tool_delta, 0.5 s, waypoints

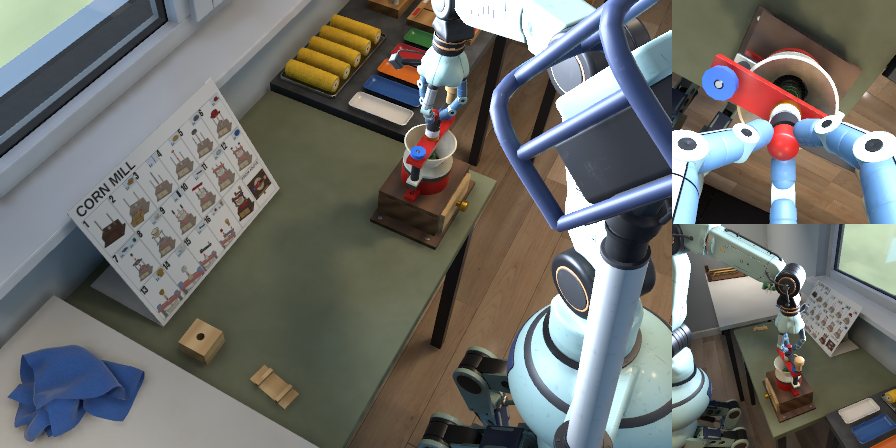R 196 922 1016, -6 100 -7, 50 9 86, 17, tips 0 -17 145, 14 8 146, -14 7 145. Base. Camera 1190, 0 78 62, 100 0 0

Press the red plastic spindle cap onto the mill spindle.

R500499493500500500485t500507497i492495496m508495496 B500500500
